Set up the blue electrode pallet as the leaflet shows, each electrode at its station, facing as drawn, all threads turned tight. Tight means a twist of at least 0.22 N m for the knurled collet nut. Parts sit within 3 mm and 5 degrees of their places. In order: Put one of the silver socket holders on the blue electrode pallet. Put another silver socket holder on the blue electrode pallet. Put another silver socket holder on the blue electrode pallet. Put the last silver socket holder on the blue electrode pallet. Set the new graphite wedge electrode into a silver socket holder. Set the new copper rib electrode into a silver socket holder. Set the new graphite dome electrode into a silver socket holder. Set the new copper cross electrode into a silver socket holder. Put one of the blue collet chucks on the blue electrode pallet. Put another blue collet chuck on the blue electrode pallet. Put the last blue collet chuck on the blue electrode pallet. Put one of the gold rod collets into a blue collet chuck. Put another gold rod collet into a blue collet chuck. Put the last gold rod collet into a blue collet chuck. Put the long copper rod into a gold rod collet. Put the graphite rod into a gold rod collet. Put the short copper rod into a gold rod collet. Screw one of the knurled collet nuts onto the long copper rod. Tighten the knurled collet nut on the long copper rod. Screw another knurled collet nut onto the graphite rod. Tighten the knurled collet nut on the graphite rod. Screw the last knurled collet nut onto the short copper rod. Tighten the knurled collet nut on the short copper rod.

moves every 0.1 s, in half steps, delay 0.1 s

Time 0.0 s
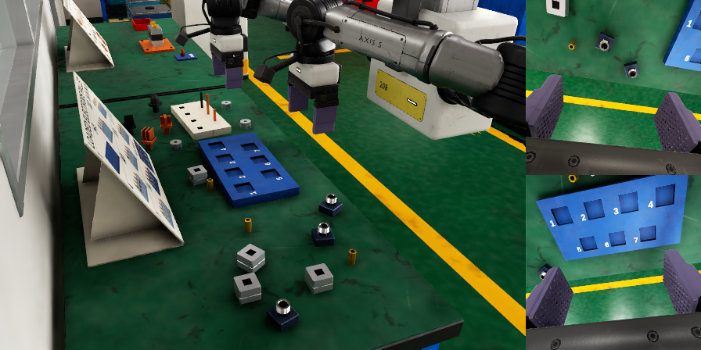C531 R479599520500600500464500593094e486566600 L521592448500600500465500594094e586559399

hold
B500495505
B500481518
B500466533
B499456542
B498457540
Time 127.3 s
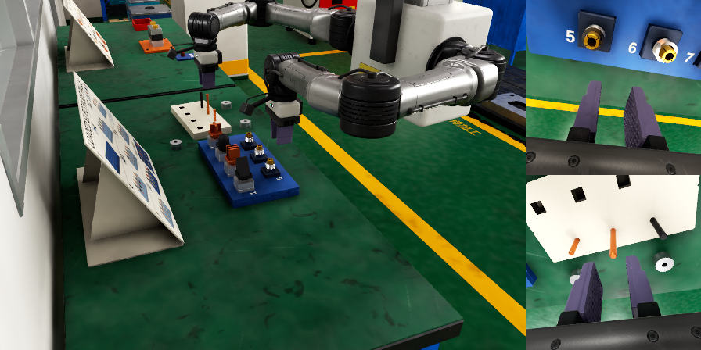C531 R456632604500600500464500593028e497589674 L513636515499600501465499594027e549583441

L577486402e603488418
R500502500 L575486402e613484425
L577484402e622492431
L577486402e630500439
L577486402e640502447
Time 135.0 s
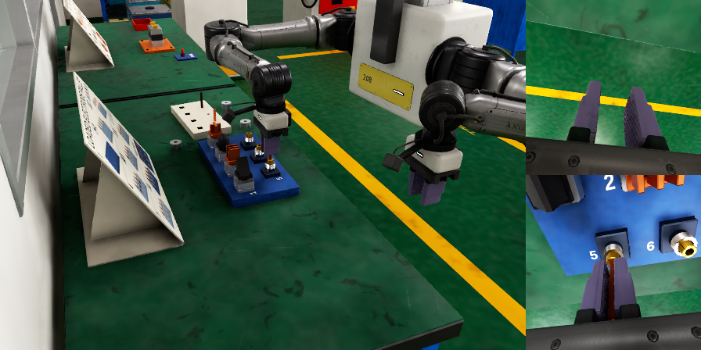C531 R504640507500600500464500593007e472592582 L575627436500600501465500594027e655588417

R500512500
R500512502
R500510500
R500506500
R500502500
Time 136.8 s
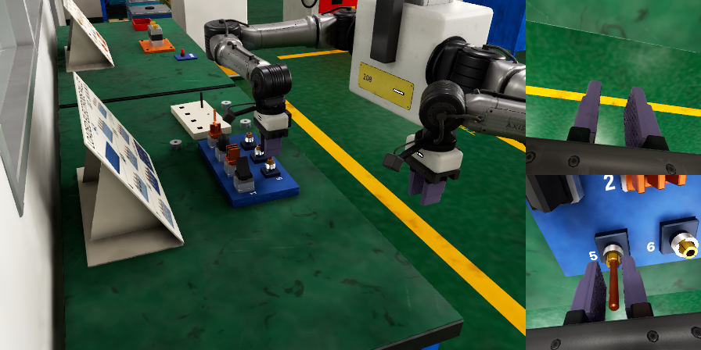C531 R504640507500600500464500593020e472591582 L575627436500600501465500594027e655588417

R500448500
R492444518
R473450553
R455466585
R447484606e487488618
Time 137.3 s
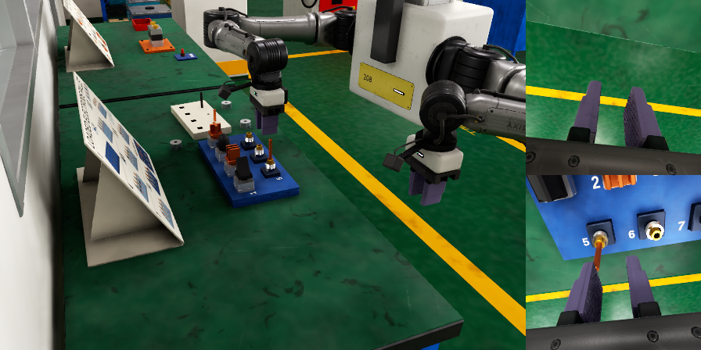C531 R501627514500600500464500593028e470584588 L576627435500600500465500594027e655588417

R446496610
R446502610
R446506610
R446508612
R444508612
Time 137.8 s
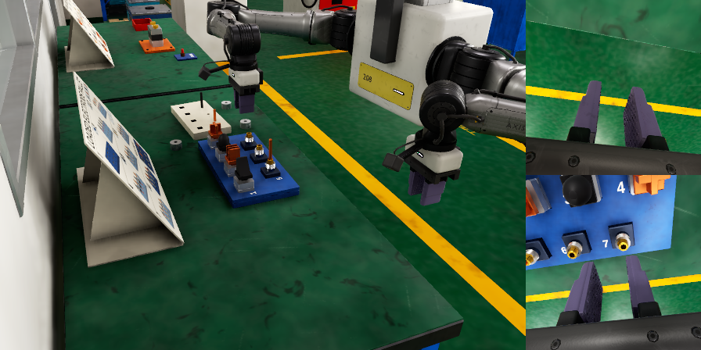C531 R486626544500600500464500593028e470584621 L575627436500600501465500594027e655588417

R444508610
R446508610e545504613
R446508610e551500604
R444508610e556504598 Le500500500
R444506610
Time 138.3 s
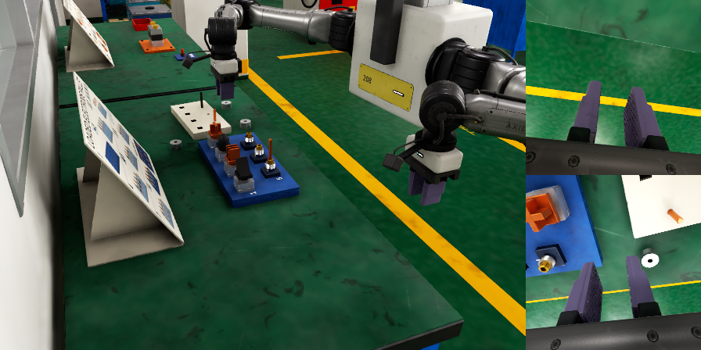C531 R471628573500600500464500593028e480586652 L576627436500600501465500594027e655589417

R446506610
R446510610
R446510610
R446514608
R451522595
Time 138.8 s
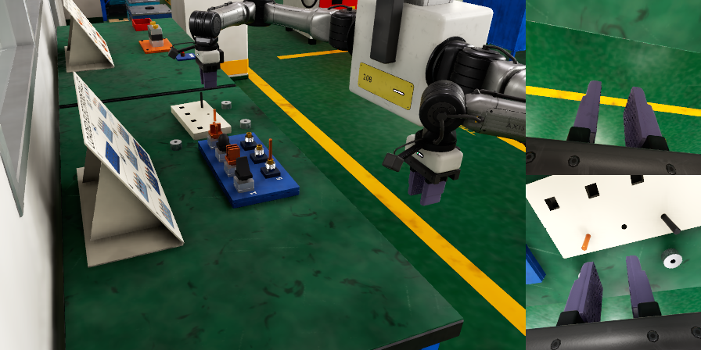C531 R457630603500600500464500593028e496589672 L576627436500600501465500594027e655588417

R461530576
R474532551
R487528525
R496520509
R500510500
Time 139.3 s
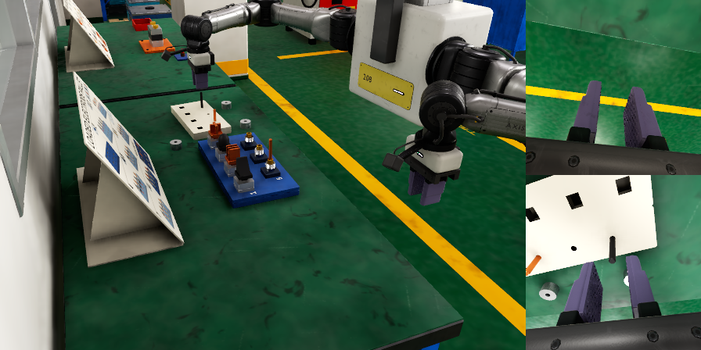C531 R449638618500600500464500593028e503590679 L576627436500600501465500594027e655588417

hold
hold
hold
R500508500
R500518500
R500532498
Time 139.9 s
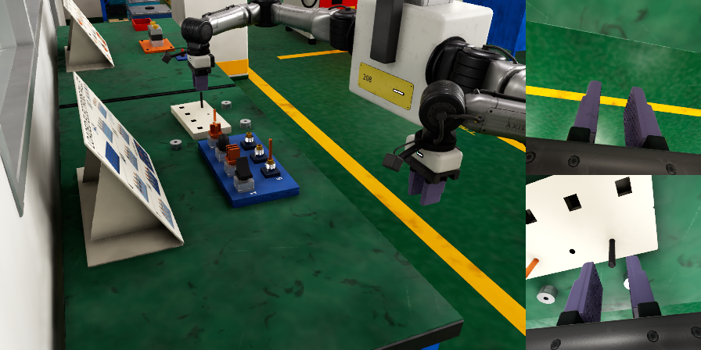C531 R449640618500600500464500593028e503590679 L575627436500600501465500594027e655588417

R500542498
R502544498
R502538500
R500526500
R500516500498500500472
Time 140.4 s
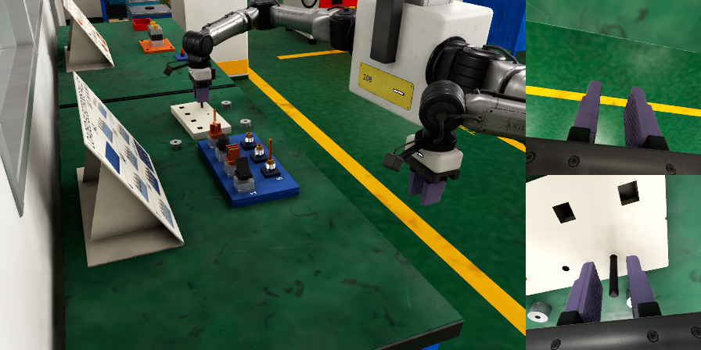C531 R449650617500600500464500593028e502592678 L575627436500600501465500594027e655588417

R500508500
hold
hold
hold
hold
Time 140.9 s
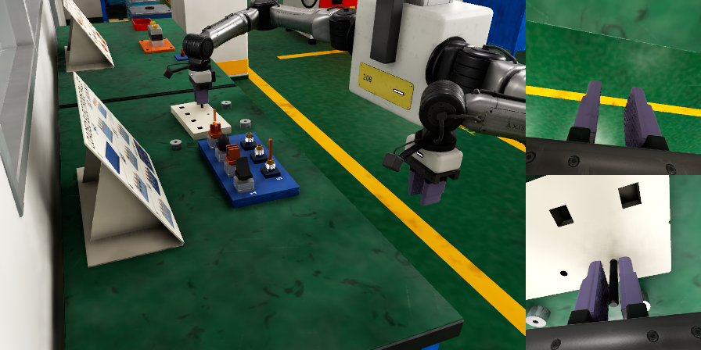C531 R449651617500600500464500593010e502592679 L575627436500600501465500594027e655588417

hold
hold
R500498500
R500488500
R500474498
R503456493
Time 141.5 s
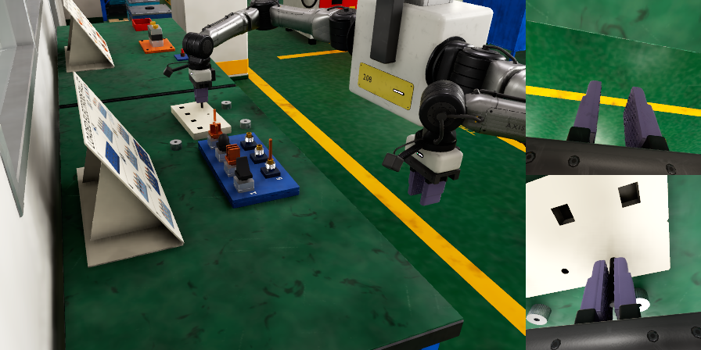C531 R449649617500600500464500593007e502592679 L575627436500600501465500594027e655588417

R509444484
R526444449
R545450415e467488470 Le498500500
R554460392e454488457
R557468387e447490446
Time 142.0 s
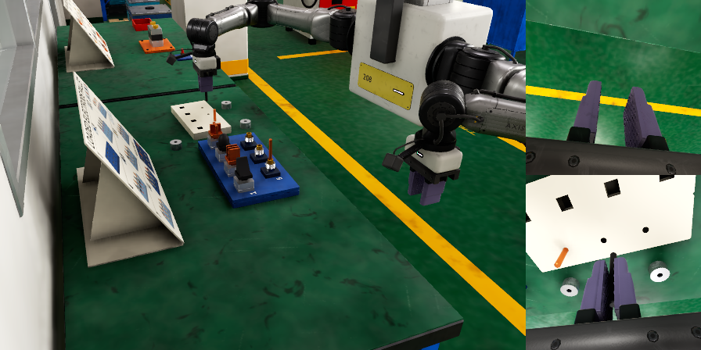C531 R456636604499600500464500593007e499590676 L576627436500600501465500594027e655588417

R559476387e443490435
R559478387
R561478385
R561476385
R559478385
